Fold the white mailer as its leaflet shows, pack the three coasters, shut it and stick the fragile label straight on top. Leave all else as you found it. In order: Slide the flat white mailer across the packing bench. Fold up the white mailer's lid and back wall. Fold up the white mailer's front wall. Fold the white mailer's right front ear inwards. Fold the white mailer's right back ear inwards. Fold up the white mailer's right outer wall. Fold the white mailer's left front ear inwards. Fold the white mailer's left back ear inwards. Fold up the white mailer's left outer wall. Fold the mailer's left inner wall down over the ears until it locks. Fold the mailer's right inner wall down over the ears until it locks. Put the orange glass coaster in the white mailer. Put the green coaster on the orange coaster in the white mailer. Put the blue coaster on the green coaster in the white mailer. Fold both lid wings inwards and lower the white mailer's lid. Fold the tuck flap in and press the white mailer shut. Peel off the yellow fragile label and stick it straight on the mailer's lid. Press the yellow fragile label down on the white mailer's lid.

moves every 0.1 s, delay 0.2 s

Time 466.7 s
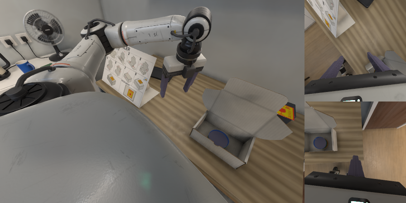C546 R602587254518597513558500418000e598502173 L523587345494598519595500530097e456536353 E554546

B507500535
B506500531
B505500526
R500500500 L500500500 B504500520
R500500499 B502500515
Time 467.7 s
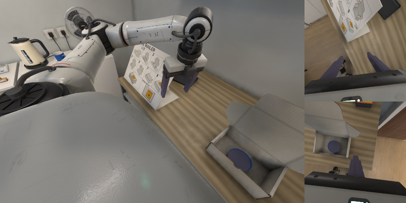C546 R602587254518597513558500418000e598502173 L523587345494598519595500530097e457536353 E554546

hold
R500501500 L500501500
R500506500e500506500 L500506500e500506500
R500514500e500514500 L500513500e500514500
R500521500e500520500 L500520500e500520500
R500525500e501523501 L500525500e499523500
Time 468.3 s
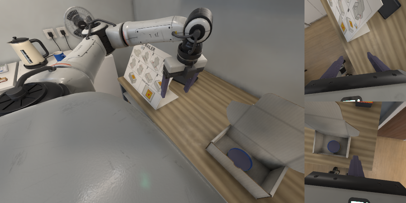C546 R602588254518597513558500418000e599502173 L524587345494598519595500530097e457536353 E554546

R500524500e501522501 L500525500e499522500
R500521500e500520500 L500521500e500520500
R500520500e500520500 L500520500e500520500
R500519500e500520500 L500520500e500520500
R500519500e500520500 L500520500e500520500
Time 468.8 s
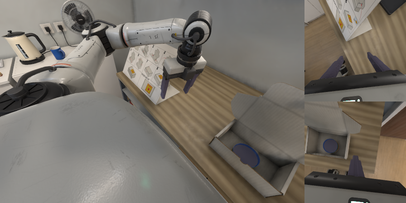C546 R602589254518597513557500418000e599501173 L523589345494598519595500531097e457535353 E554546

R500519500e500520500 L500519500e500520500
R500519500e500520500 L500519500e500519500
R500516500e499518499 L500516500e501518500
R500510500e498513499 L500509500e501514500
hold
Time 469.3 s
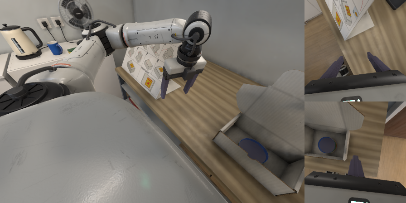C546 R602588254518597513558500418000e599502173 L523588345494598519595500531097e457536353 E554546

L500500500
hold
R500501500
hold
E492500
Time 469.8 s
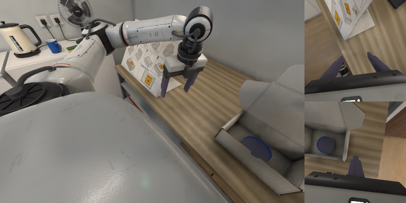C546 R602587254518597513558500418000e598502173 L523587345494598519595500530097e457536353 E554546

E470501
E437503
E404505
E379507
E366507
E368507
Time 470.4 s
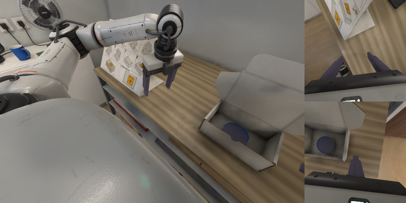C547 R595587276515597517574500433000e608501196 L498587348490598517586500550097e431536341 E542546

E385506
E415504
hold
hold
hold
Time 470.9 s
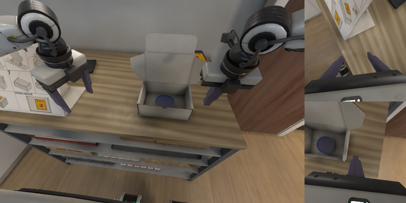C549 R547586325502597522600500492000e606501270 L426586323481598508538500593097e377535277 E504548

hold
hold
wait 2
R524490500500489501511 L500490512502516499487
R547479502501477503517 L501480523503531498481
R550474508501472504500 L503475526504536498500
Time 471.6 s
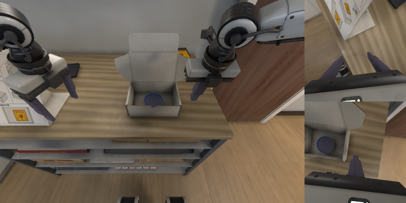C549 R540586328500597522600500502000e607502275 L419586318481598507534500594097e374535267 E500549

R539472516501472503522 L502476526505537498474
R523468528501472502500 L500477527505537498500
R511466538501472502506 L501477527504537498486
R500466543501472502500e477492526 L505478526504537498500
R491467543502472503506e469491532 L509481525505537498494
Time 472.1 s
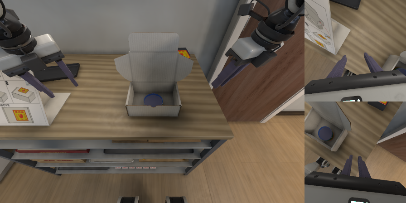C549 R561570337482596520586506550028e618509267 L420572332496597523585491551065e373532267 E500549

R481471537502471503500 L516485522505537498500
R471478529502471503500 L523488519504537498494
R456487518502472503500 L528490518504537498500e512497516
R448495508502474503500 L530492517505537498493
R465499502502484502500 L531492516505537498500
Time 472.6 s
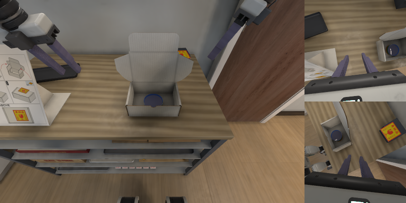C549 R551555356468594508548509588034e598507285 L428564344518595525598486484053e378531273 E500549

R488500501 L531492516505537497494
R501499501501500500500 L531491516505537497500
L531492516505537498494
R500500500 L530492517504537498500
L530492516504536498500
